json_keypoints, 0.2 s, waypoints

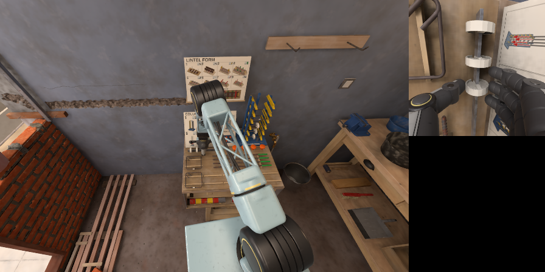R 811 71 48, 23 -2 -97, 97 -11 23, 40, tips 0 -32 176, 30 30 178, 0 31 178, -30 28 178. Base. Camera 18 191 1079, 67 -11 -74, -16 -99 0
{"arm": {"points": [783.5, 73.7, 165.3, 781.6, 74.3, 41.7, 839.5, 67.5, 55.3], "thumb": [0.0, -32.4, 175.9], "index": [30.3, 29.5, 177.9], "middle": [0.0, 30.7, 178.3], "ring": [-30.3, 27.6, 177.7]}, "base": [0.0, 0.0, 0.000]}

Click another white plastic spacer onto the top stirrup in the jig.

{"arm": {"points": [783.5, 73.7, 165.2, 788.0, 73.5, 43.1, 833.2, 68.2, 53.7], "thumb": [0.0, -32.9, 175.6], "index": [30.3, 25.9, 178.0], "middle": [0.0, 29.8, 177.8], "ring": [-30.3, 26.2, 177.7]}}
